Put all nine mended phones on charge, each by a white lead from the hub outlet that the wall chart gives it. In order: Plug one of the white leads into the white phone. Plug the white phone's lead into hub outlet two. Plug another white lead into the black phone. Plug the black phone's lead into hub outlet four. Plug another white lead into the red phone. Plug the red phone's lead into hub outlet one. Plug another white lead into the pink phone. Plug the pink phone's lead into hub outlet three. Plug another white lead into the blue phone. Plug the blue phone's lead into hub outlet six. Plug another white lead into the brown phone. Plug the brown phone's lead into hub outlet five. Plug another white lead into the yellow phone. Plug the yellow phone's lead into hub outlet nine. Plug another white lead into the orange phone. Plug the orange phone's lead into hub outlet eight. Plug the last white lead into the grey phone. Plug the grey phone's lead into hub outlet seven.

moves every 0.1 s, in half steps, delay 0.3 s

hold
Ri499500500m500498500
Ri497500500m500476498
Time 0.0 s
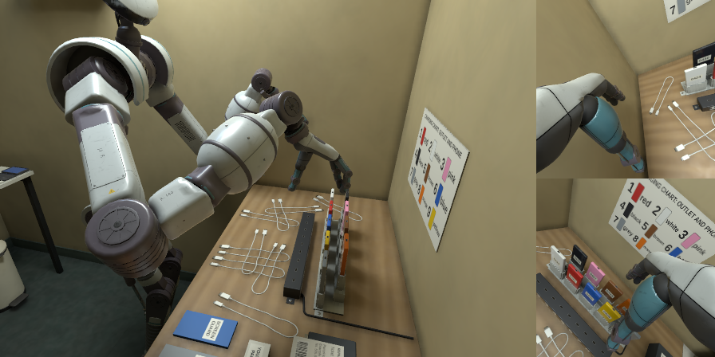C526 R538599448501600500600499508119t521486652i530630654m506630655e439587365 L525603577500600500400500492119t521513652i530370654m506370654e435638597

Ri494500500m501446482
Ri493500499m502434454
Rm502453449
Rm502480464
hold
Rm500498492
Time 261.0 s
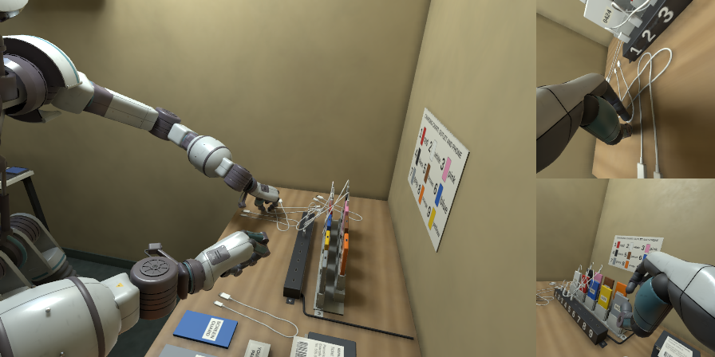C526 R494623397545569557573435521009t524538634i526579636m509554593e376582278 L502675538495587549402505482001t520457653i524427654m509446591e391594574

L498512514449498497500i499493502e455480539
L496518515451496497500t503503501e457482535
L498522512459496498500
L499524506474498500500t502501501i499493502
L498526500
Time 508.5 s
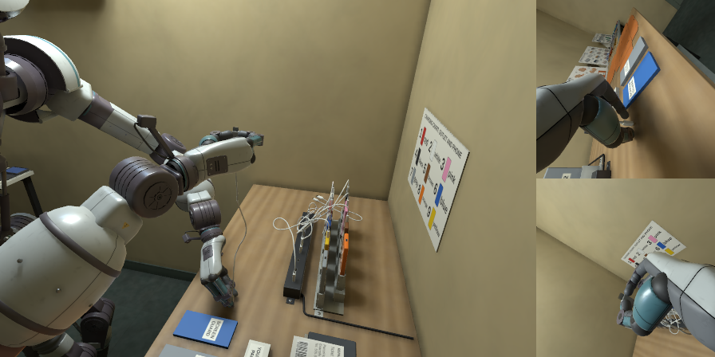C526 R484552415506500600600500494002t525542634i528572635m509556579e379608295 L477673412553583481509517598006t521462653i524424655m509445593e401615546

Lt500496500i501507500
Lt500496500i501507499
Lt500499500i500503499
Lt501496499i501506498m500500499
Lt501492497i502509496m500501496
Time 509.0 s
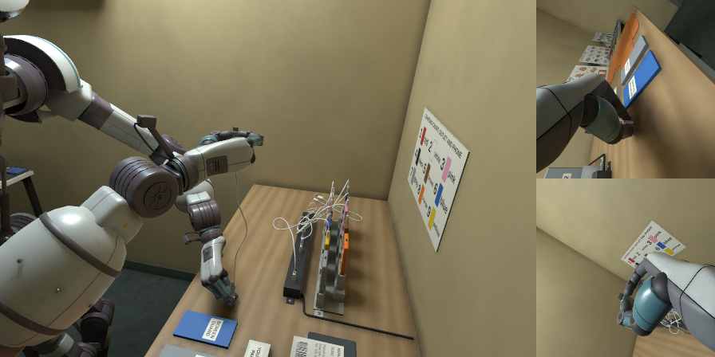C526 R484552415506500600600500494002t525542634i528572635m509556579e379608295 L478673412554582481508517598000t521457654i525432656m509445593e400615545

R500498500 L500498500t501488496i502513495
R499492496500504500500 L500488500500494500500t501487496i502514495m500500496
R497486492500510500500 L500470498500486500500t501487496m500500496
R492472487500516500500 L499446494500474502500m500500496
R491458483500524500500 L503422495502464502500m500500496
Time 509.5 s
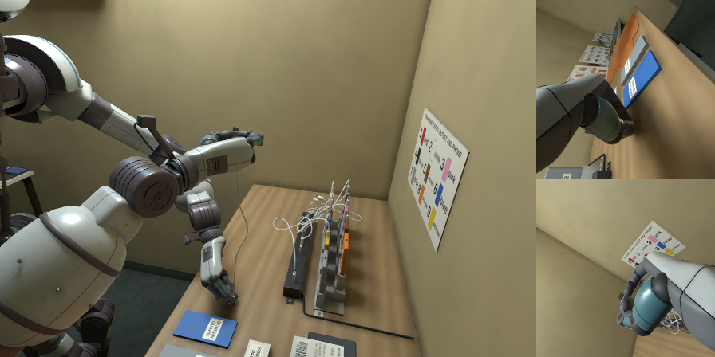C526 R484551415508500600600500492002t525542634i528572635m509556579e379608295 L478672412554582482506517598000t521456653i525434655m509446588e399616545

R503446481500528500500 L514406498502454502500
R522438485500528500500t500509497i501491496 L530400500502448502500t502487496m500500496
R547430491500526500500 L551404505502448502500
R568428498500522500500 L568412506504448501500m500499497
R583426504500518500500 L578418509504448501500
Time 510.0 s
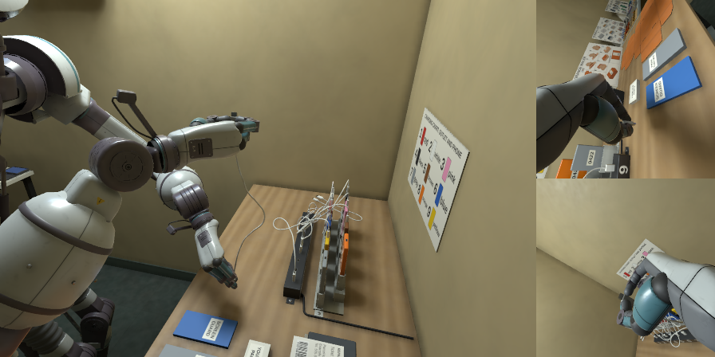C526 R485539410528500596596500472002t525542634i528572635m509556579e383618306 L481651412555584502472516595000t521456653i525434655m509446583e393628534

R587424503500518500500e608460549 L584420510504450499500
R588424505498518500500 L584422510504452499500
R588426507498518500500 L586424510502452502500m500499499e569462415
R594438509500516500500 L591436511502454502500
R600452510500516500500 L599448514504456499500
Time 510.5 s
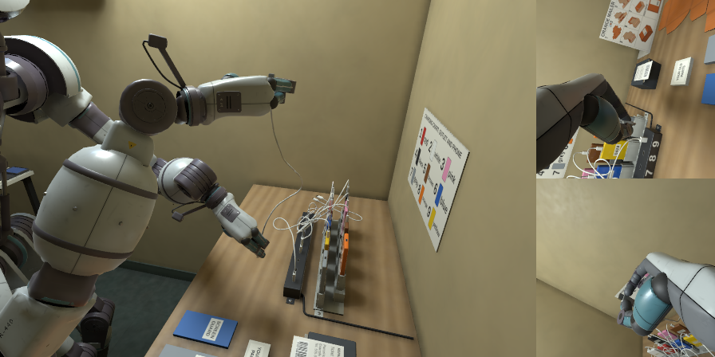C526 R508519410545500589589500455002t525542634i527572636m509556579e411610320 L502629416546585528432513572000t521456653i525434655m509445580e405627511

R607474513500514500500e563466558 L605468515504460499500
R611486516500514500500e555470557 L610480516502464500500
R613496516500514500500e549476560 L611494516502468500500e560428455
R611502516500512500500e543478560 L611500516502470500500e572404477
R601510516500510500500e536482553 L604504517502476500500e572394492
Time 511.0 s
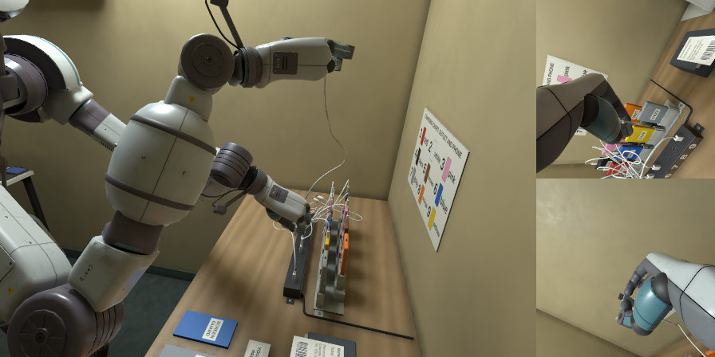C526 R536508412556500583583500444002t525542634i527572636m509556579e431600335 L528618421529585544409510541000t521456653i525434655m509444579e422614490

R589516513500508500500e527486545 L589510515502482498500e560402493
R566522511e517494532 L567516513500490498500e540426496
R545518506e509496523 L548514509498496498500e526448498
R529514502e504500514 L531510506e514468500
R516510502e501502508 L516508502e508482503
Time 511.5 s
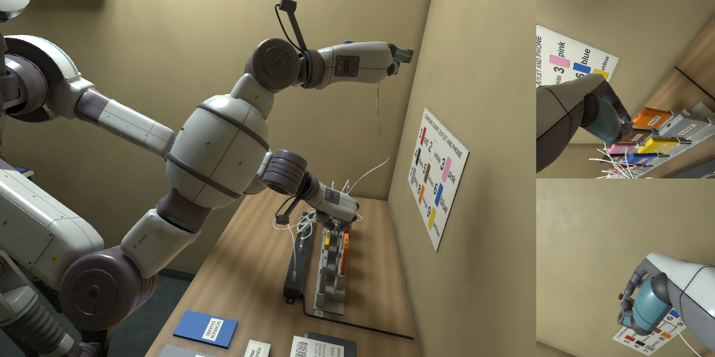C526 R562510416561501579579500439002t525542634i527572636m509556579e439595348 L553620425518584551403508521000t521456653i525434655m509444579e438589485

R506504499500502500500e501502504 L508504501e505490505
R502502500e500502502
Re500502500
hold
hold
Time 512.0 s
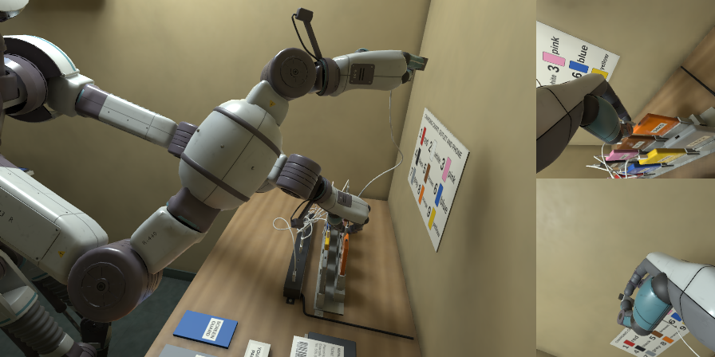C526 R566512416562500578578500438002t525542634i527572636m509556579e440595350 L557622426518584550403509521000t521456653i525434655m509444579e441583485

hold
L500506500496496499500
L500510500493492497500e500496502
L500510500492492497500e505490505
L502506500492492497500e505490505
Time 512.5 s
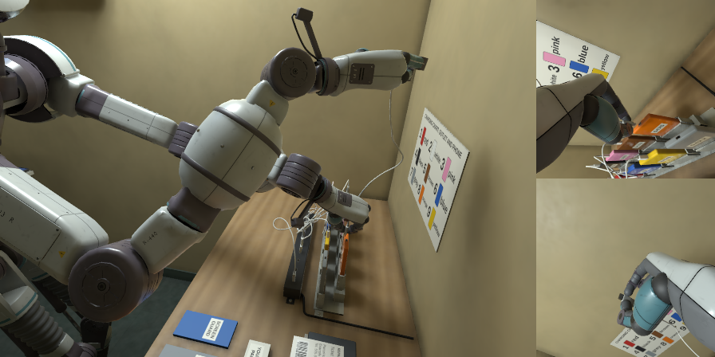C526 R566512416562500578578500438002t525542634i527572636m509556579e440595350 L557622426518585549402510519000t521456653i525434655m509444579e441584485

L502510502492494499500
L505508505494498501500e505490509
L507504507t503487496e508482513
L505502505e505484509
L501506504
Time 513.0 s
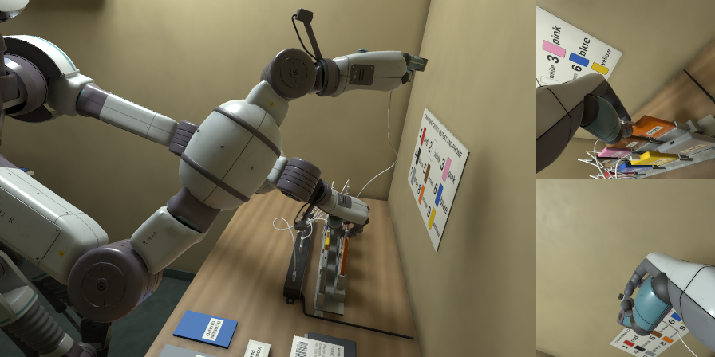C526 R566513416562500578578500438002t525542634i527572636m509556579e440595350 L558625426517588545402512513000t521456653i525434655m509444579e441582487

L503502504
L502502502502500500500
L500504500506500499500
L497506496514500496500e506484489
L497506490523500495500e511470480
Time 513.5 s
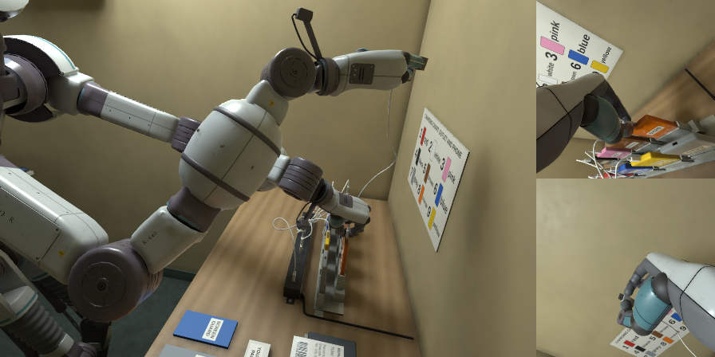C526 R566512416562500578578500438002t525542634i527572636m509556579e440594350 L559626427517588545402512513000t521456653i525434655m509444579e442580488

L496506488527500492500e512466472
L496508488523500493500e508472473
L499504494514500496500e503482481
hold
hold
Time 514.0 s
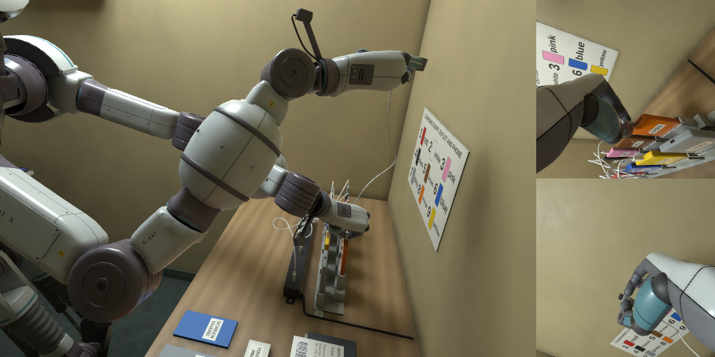C526 R566512416562500578578500438002t525542634i527572636m509556579e440595350 L558627426522577561402515516000t521455653i525434655m509444579e444573483

hold
hold
hold
L500504502500496500500t504487496i503515494
L498504502500492500500t504486496i503516494
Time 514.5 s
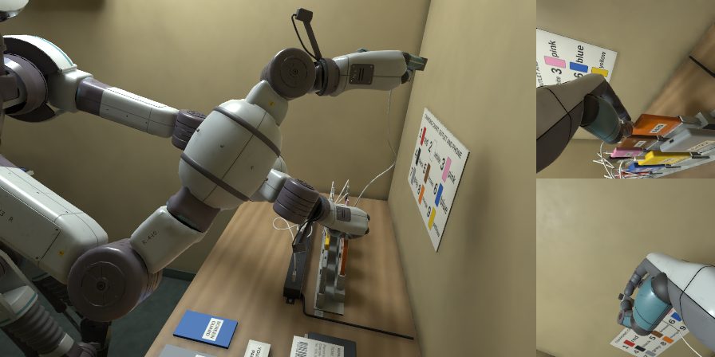C526 R566512416562500578578500438002t525542634i527572636m509556579e440594350 L558627426522575562402515516000t521455653i525434655m509444579e445572481

L498506498
L497508496498496500500
L497508496
L497508496
L500510498500500500500
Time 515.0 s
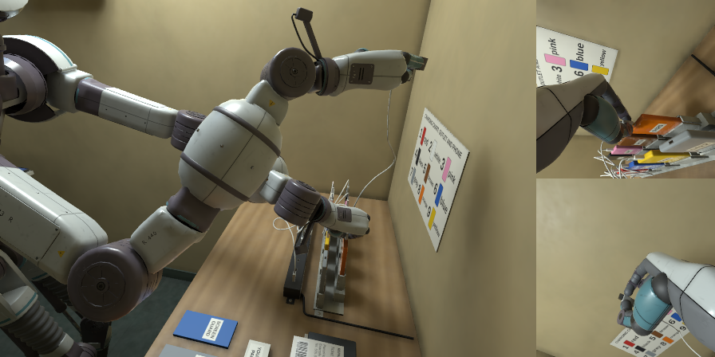C526 R566512416562500578578500438002t525542634i527572636m509556579e440594350 L558627425520575563402516512000t521455653i525433655m509444579e444572479

L500510500
hold
L500508502
hold
Lt506488496
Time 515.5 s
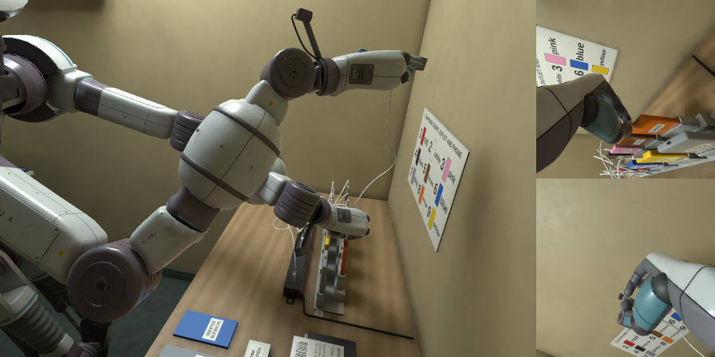C526 R566512416562500578578500438002t525542634i527572636m509556579e440595350 L557627425520575563402516511000t520454652i525433655m509444579e444573478

hold
L500508502500500500500
L499510504497498494500t506487496i502518493
L499512504497494490500
L499514504499494492500
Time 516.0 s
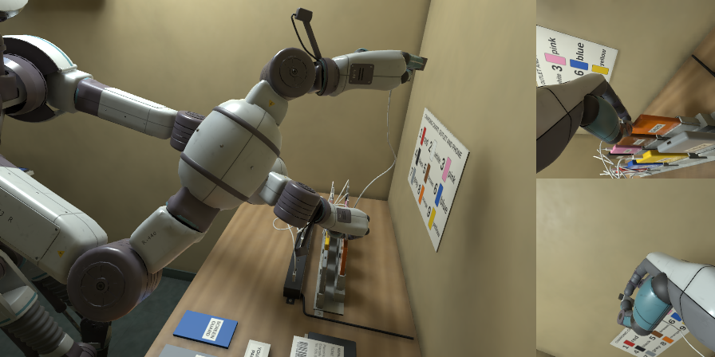C526 R566512416562500578578500438002t525542634i527572636m509556579e440594350 L558627425520575563402516512000t520454652i525433655m509444579e444573479

L500514502499498496500
hold
hold
L502508502
L502504500501502504500t507488496i503517493
